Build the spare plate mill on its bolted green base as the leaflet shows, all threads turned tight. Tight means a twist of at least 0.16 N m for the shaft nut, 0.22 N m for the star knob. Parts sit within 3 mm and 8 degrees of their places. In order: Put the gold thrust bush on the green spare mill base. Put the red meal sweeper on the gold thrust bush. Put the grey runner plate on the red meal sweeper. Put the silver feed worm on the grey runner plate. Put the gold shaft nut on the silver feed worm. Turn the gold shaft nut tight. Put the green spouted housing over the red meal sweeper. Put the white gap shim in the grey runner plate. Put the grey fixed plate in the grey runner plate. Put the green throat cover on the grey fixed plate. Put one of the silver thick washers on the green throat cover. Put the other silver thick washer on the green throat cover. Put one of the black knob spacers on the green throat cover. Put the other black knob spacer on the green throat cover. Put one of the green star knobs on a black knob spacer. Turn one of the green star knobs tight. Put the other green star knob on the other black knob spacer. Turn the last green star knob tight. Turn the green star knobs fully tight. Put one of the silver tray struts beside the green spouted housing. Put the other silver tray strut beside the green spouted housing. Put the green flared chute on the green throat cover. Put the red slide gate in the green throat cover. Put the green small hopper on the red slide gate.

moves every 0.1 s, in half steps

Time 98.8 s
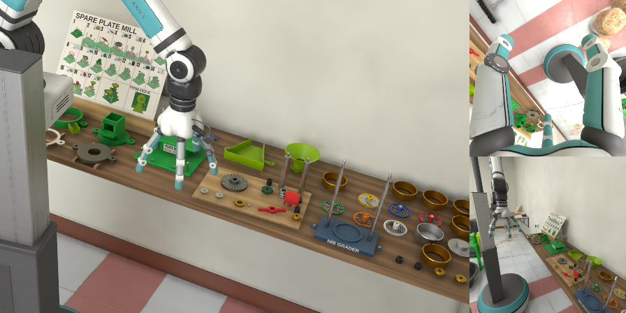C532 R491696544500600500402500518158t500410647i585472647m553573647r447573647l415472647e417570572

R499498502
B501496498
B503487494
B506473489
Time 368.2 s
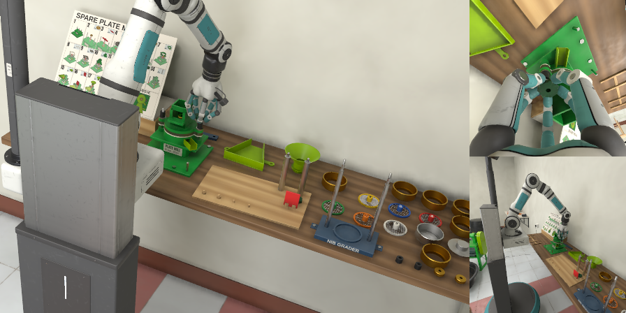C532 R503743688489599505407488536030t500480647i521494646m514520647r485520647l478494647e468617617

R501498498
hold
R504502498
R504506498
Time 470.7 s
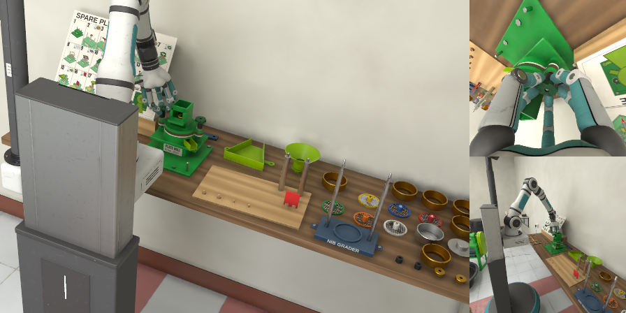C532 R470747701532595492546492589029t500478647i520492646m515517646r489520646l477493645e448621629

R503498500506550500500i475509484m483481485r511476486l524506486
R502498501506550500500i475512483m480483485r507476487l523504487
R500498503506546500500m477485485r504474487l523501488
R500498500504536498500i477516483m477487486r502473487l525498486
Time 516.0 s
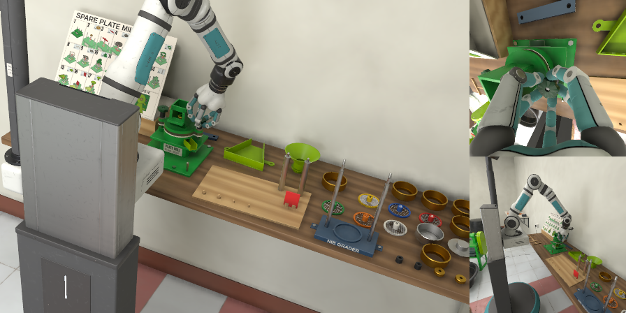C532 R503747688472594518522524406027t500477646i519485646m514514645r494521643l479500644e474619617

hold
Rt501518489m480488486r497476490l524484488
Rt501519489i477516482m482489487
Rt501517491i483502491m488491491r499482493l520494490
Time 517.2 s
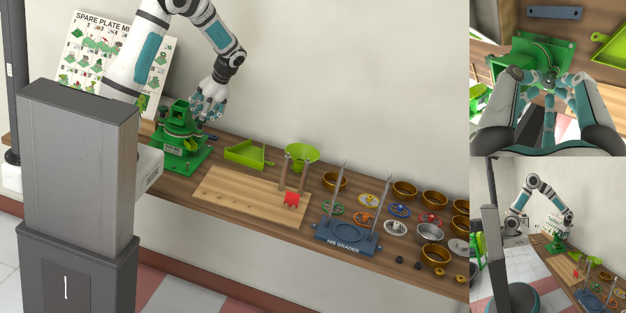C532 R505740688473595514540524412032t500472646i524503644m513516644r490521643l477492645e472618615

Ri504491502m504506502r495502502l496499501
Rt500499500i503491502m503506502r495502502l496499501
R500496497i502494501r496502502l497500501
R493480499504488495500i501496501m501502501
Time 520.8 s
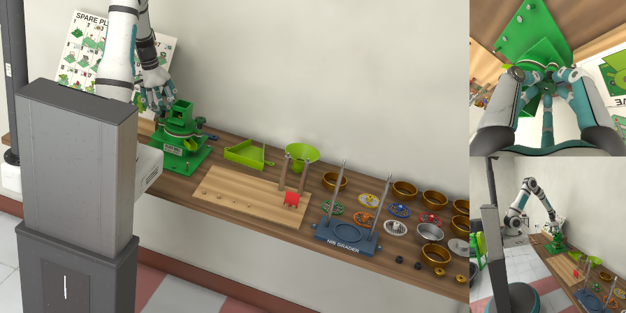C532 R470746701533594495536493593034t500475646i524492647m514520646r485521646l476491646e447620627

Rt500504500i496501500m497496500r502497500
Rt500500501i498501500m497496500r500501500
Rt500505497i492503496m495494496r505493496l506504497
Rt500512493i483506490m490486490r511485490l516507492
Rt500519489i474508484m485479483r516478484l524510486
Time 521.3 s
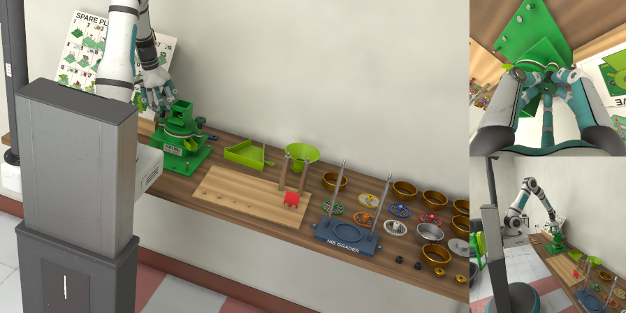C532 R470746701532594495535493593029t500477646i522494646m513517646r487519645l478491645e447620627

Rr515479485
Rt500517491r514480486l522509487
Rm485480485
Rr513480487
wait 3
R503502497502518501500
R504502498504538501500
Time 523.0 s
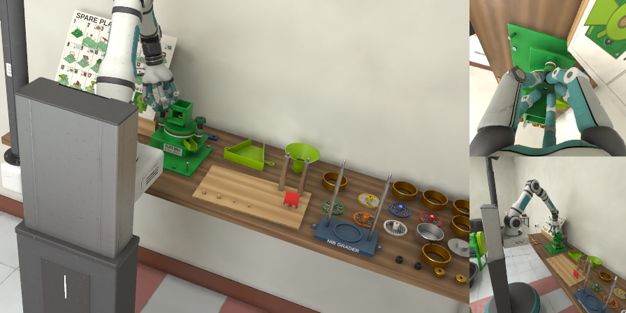C532 R470746702526595481586487550026t500477646i516488644m516510644r494521644l476501644e449624633

R505504491i487521489m476495489r497473489l528483487
hold
Rt500514493i488515492m483495492r500479492l523489490
R503504490502504501500t500505498i496505498m495498498r500494498l507498497
R503502490502500501500t500500499i499497500m501500500r501502500l500501499
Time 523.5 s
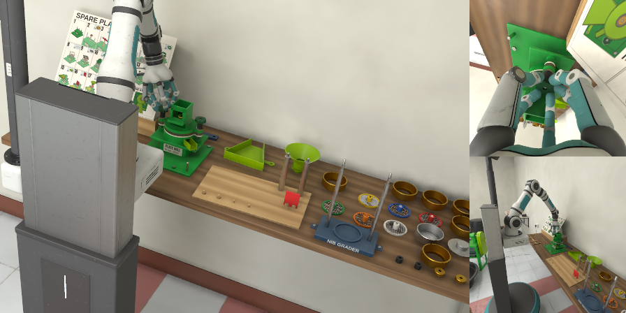C532 R470745702526595481586486550026t500476646i517493644m515510644r493519643l476500645e449624633

R501492490499490502500t500500499i500497500m501501500
R499480492497480503500t500500499i500497500m500501500r500502501l499500500
R497472495497478503500t500499500i499497499m500501499r499502500l498499500
R495472496499478502500t500498500i499497498m500501499r498503500l497499500
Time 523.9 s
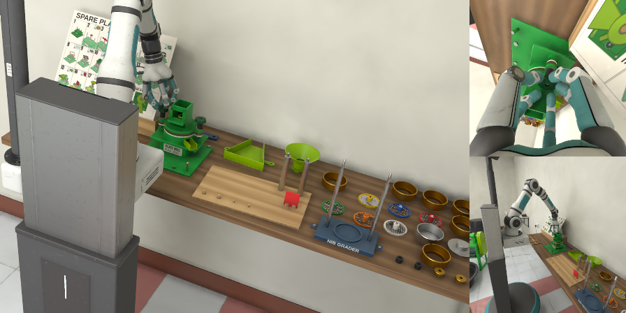C532 R469742702527595483579488560029t500475645i519489645m517511644r493521644l475501644e449622630

Ri501497499m501503500r498502500l498498500
R498494499500496500500t500498501i506500502m501508502r495501502l499495502
Rt500498501i507502503m500509503r493500503l499494502
Ri506503502m500508502r493500502l499494502
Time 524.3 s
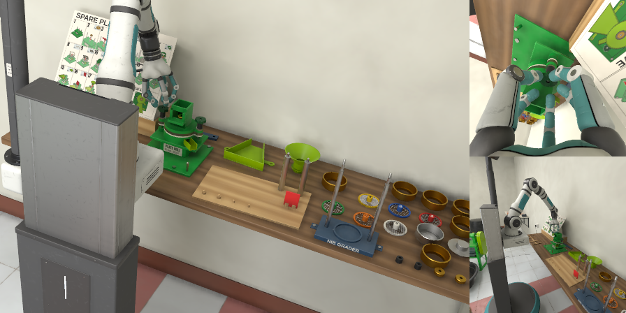C532 R469740702528595485576488564036t500472646i523488645m518518645r488523645l473496646e448621629

R503494497t500501501i502504502m497503502r496499502l501496501
R512472492t500505501i497504501m496499501r500496501l505498501
R527452484500500503500t500505500l505500500
R554448470502500504500t500504498i495502498m497496498r503496498l505501498
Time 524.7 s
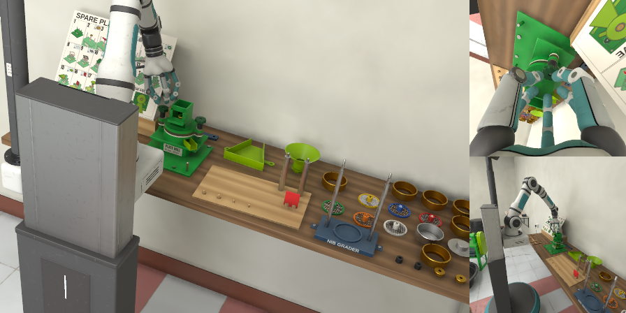C532 R471735701527595485576489564033t500476647i523493647m515520647r485520647l476492647e449619625

R579458460503500505500t500501500i499500500m499499500r501498500l502501500
R593472453505500507500l501500500
R596484450503500508500t500500501
R596494450502500507500
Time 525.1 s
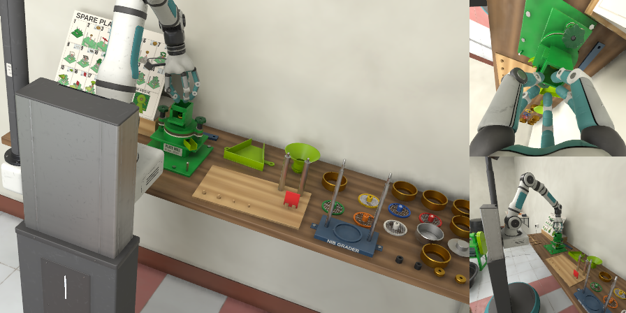C532 R489729692522597488576491564031t500477647i522493647m514519647r486519647l478493646e454614615

R596500450503500505500
R596506450505500507500
R596508450505500507500
R597508452503500505500
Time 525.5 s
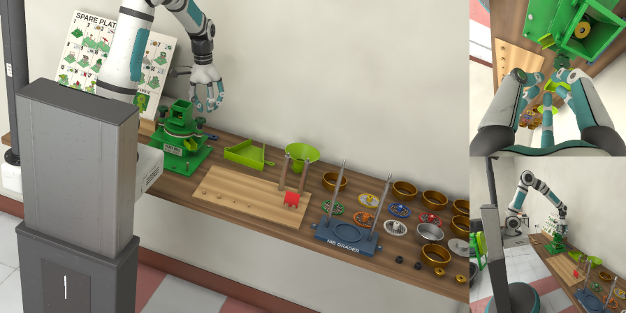C532 R509730681517598491577493564030t500477647i522493647m514519647r486518647l478493646e461613611

R597508452503500505500
R596508450503500505500
R596508450503500505500
R596508450503500505500
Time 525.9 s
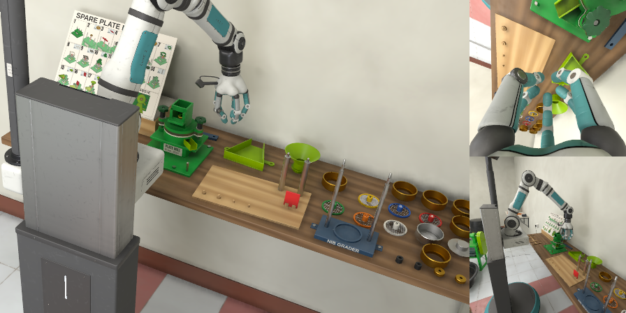C532 R529732671512599493577495564030t500477647i522493647m514519647r486518647l478493646e468615609

R596508450505500507500
R596508450505500507500
R596508450503500505500
R596508450503500505500
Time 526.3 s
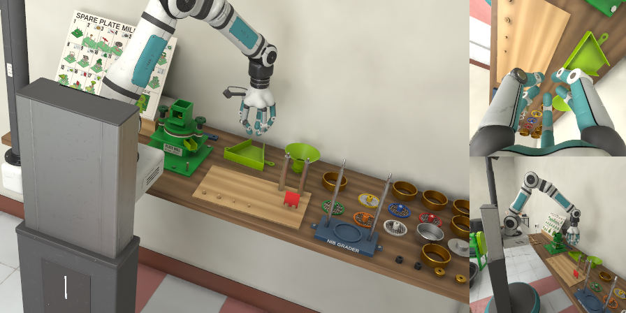C532 R550735661506600496577498564030t500477647i522493647m514519647r486518647l478493646e479618609

R594508452503500505500
R594508452503500505500
R590508453503500505500
R567516462503500505500
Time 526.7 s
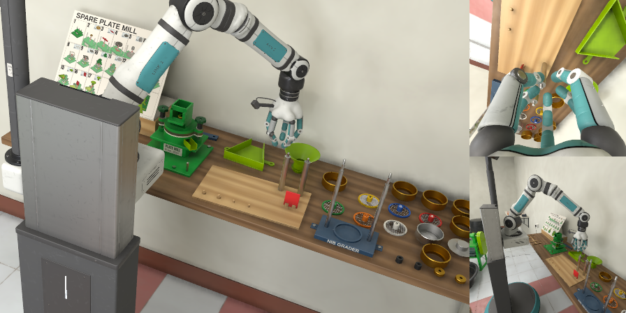C532 R570737651501600499577500564030t500477647i522493647m514519647r486518647l478493646e492624608

R541524477
R516516490
R503504497
hold
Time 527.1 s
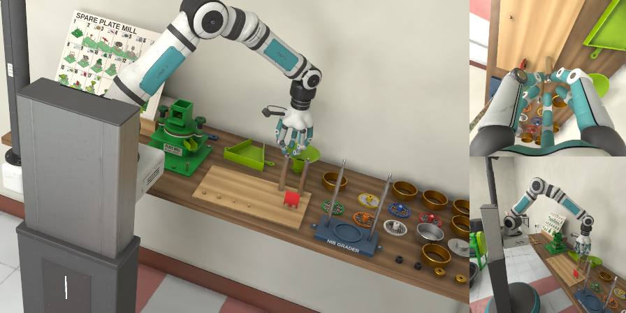C532 R576740648500600500577500564030t500477647i522493647m514519647r486518647l478493646e496628608

hold
hold
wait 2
R496498499
hold
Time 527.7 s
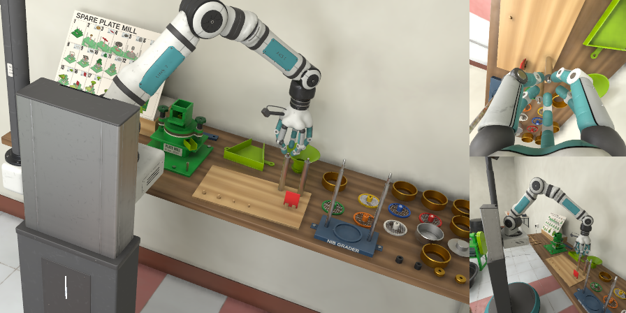C532 R575740648500600500577500564030t500477647i522493647m514519647r486518647l478493646e496627608

hold
hold
R497516500
R497534503501502498500
R497546503
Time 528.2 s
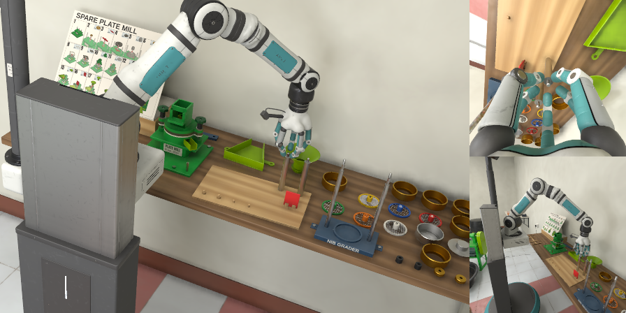C532 R575744648500600500577500563030t500477647i522493647m514519647r486518647l478493646e497629608

R497546500
R497538500
R498524499
R498510499
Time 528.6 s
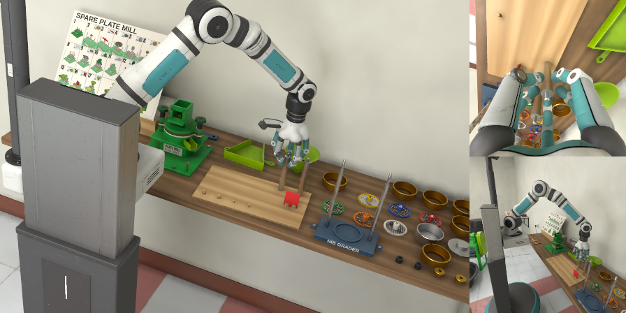C532 R575752649501600500577500563030t500477647i522493647m514519647r486518647l478493646e500631610

hold
hold
Rt500503500i497501500m498498500r502498500l501501500
Rt500506500i494502500m497495500r504495500l504502500
Rm497495499
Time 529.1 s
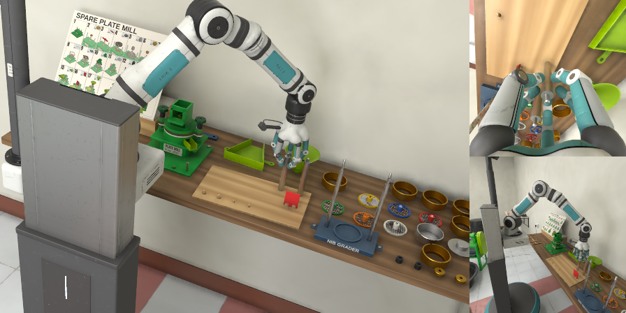C532 R575753649501600500577500563026t500480647i520493647m512518647r488517647l479493647e500632610

Rt500506499i494502499m496495499r504495499l505501500
Rt500506499i494502499m496495499r504495499l505501500
Rt500501500i494502500m497496500r501499500l505501500
Ri499500500m501500500l505502500
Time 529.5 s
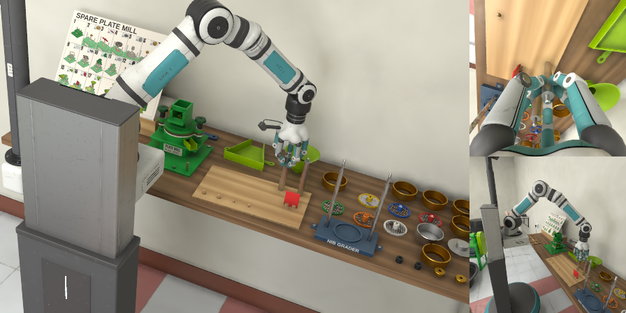C532 R575753649501600500577499563017t500484647i515495648m509513647r490514648l484495647e500632610

Rt500505498i495502497m497496497r504494497l505502497
Rt500510495i488504492m493490493r509488492l511504493
Rt500514492i481506488m488484489r512483488l517505489
Rt500514492i481506488m489484489r512483488l517505489
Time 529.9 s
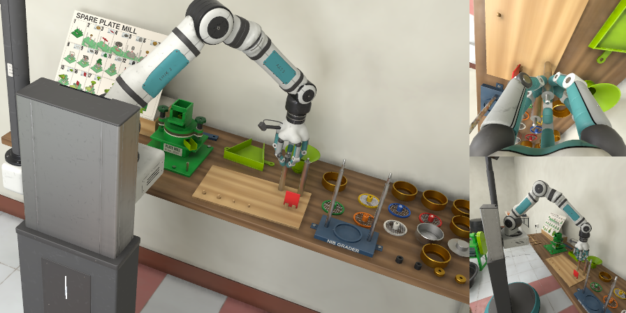C532 R575753649501600500577500563015t500485647i514496647m509513646r491513647l485495646e500632610

Rr512484488
hold
Ri482505489
hold
R498494499
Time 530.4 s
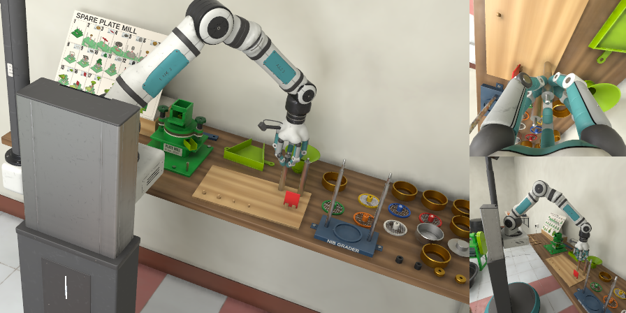C532 R575753649501600500577500563014t500485647i514496647m509512646r491512647l485495646e500632610

R498478499
R498460499
R497448497
R494446498
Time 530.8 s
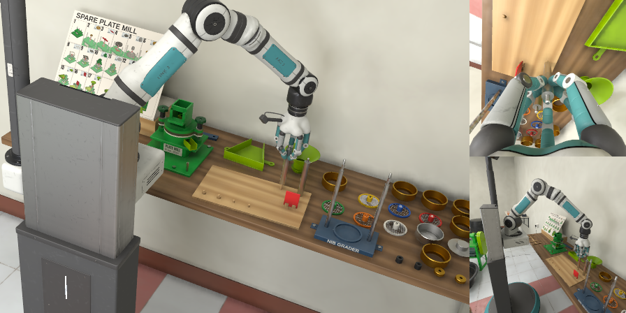C532 R575745649501600500577499563014t500485647i514496647m509512646r491512647l485495646e498629609

R480460501
R461476509
R430486514
R406486520
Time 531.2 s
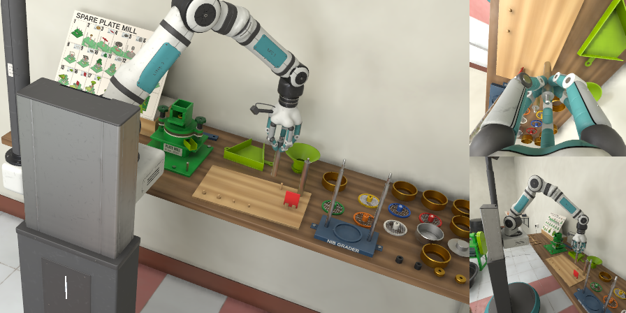C532 R565740651501600500578499563014t500485647i514496647m509512646r491512647l485495646e491624607

R394484522
R392484521
R392484521
R394486519
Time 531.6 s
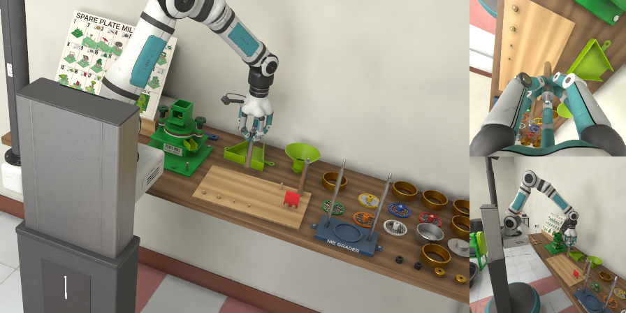C532 R542737656501600500578499563014t500485647i514496647m509512646r491512647l485495646e477616605

R395486521
R395484521
R395484521
R395484521
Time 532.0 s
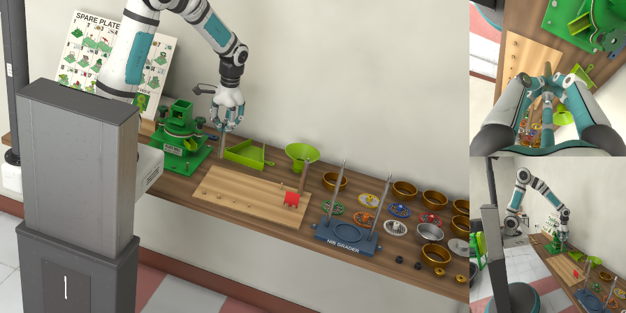C532 R519735661501600500577499563014t500485647i514496647m509512646r491512647l485495646e465612601

R395486521r513485488l516506490
R395486521
R395488521
R395492521
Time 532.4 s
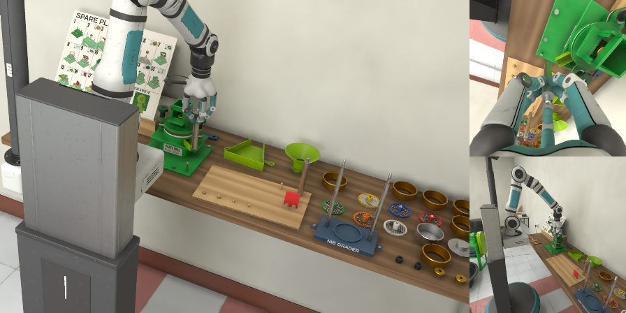C532 R497732666501600500578499563014t500485647i514495647m509512646r491513647l485495646e455609596

R397502522
R397510522
R397514522
R397518522
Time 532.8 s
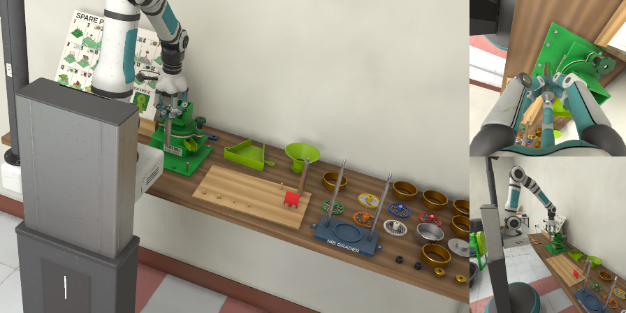C532 R474735671502600500577499563014t500485647i514495647m509512646r491513647l485495646e451608595

R400518522
R406520520
R431524512
R461526509
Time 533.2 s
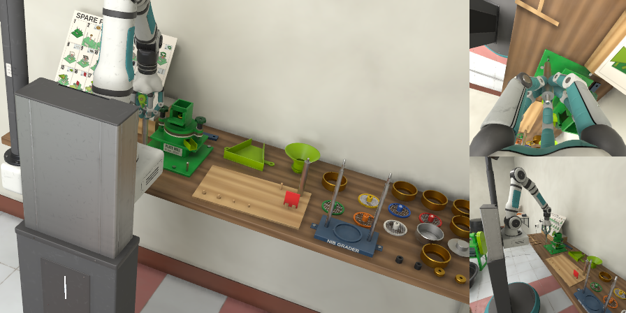C532 R457740675502600500577499563014t500485647i514495647m509512646r491513647l485495646e448609599

R486518504
hold
hold
hold
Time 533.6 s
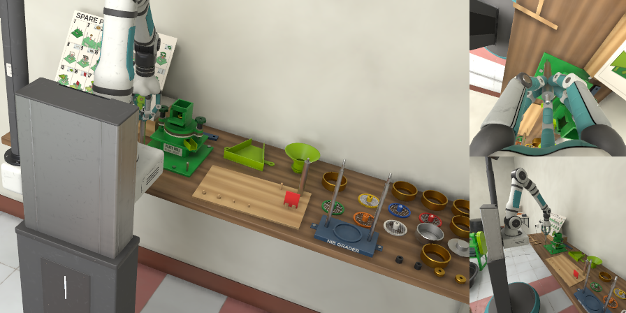C532 R456741676501600500578499563014t500485647i514495647m509512646r491513647l485495646e448610601

hold
hold
R503498497
R504498495
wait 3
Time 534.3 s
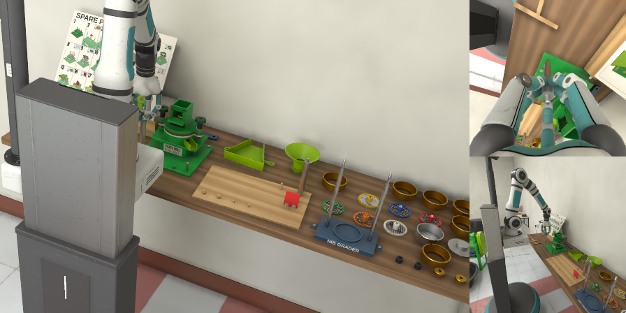C532 R456741676501600500577499563014t500485647i514495647m509512646r491513647l485495646e448609601

R501506498501502498500
R503514497
R504514495501500498500
R504508498
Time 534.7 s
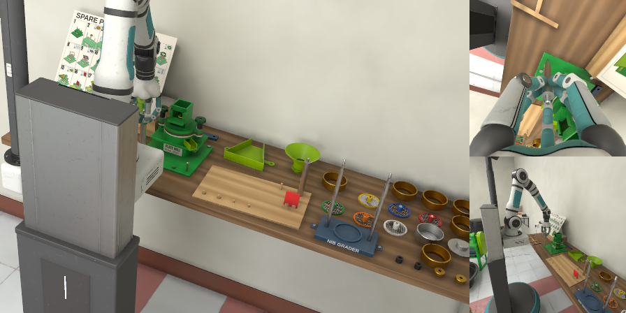C532 R457744675502600501578498563014t500485647i514495647m509512646r491513647l485495646e448610603

R501504498
R501504498
hold
hold
hold
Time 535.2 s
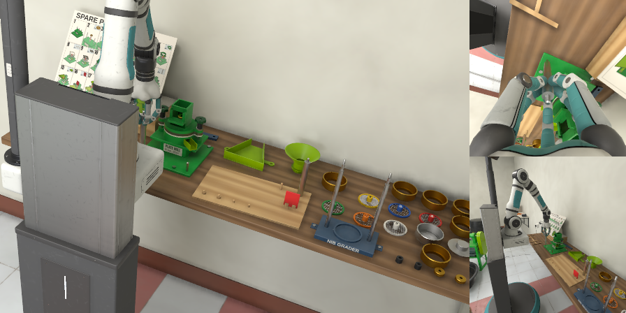C532 R457745676502600501578498563014t500485647i514495647m509512646r491513647l485495646e448610604

R503510497
R503522497
R501528498
R501526498
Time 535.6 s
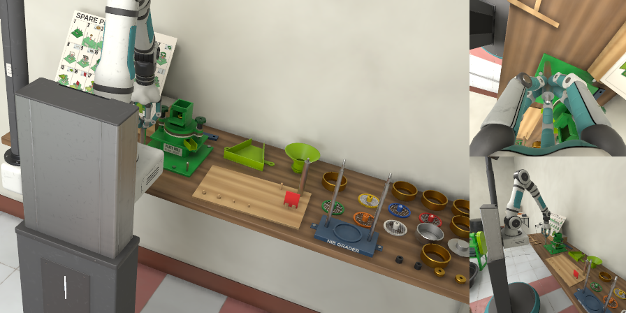C532 R457749676502600501578498563014t500485647i514495647m509512646r491513647l485495646e449611607

R501520496
R501514496t500510494i486504491m491489492r509488491l512504493
Rt500503499i495501498m497496498r503496498l504501498
R501502498t500499500i501500500m501500500r500501500l499500500
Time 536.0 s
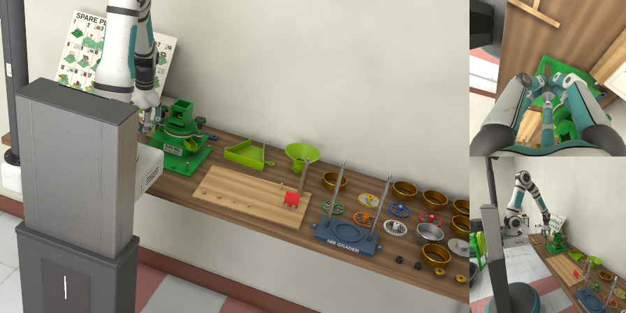C532 R457752675502600501578498563015t500485647i514495647m509513646r491513647l485495646e449612610

Rm501500500
Rt500499500i501500500m501501500r500501500
R503500497l499500500
Rt500497499i503499499m501503499r498502499l497499499
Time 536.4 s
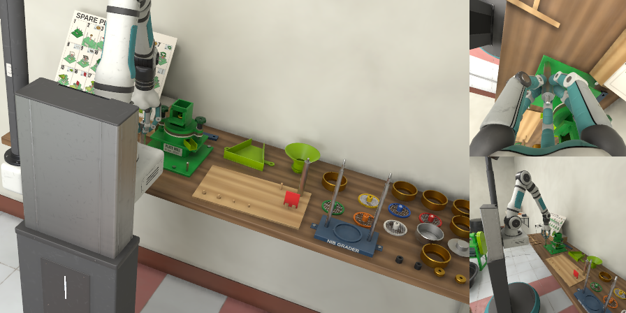C532 R457753675502600501578498563019t500483647i516495647m510514647r490514647l483495647e449612610

Rt500493499i507498499m504505499r495506499l493498499
Rm504505500r496505500l494498500
Rt500496500r497503500l496499500
Ri502499501m501502501l499499501
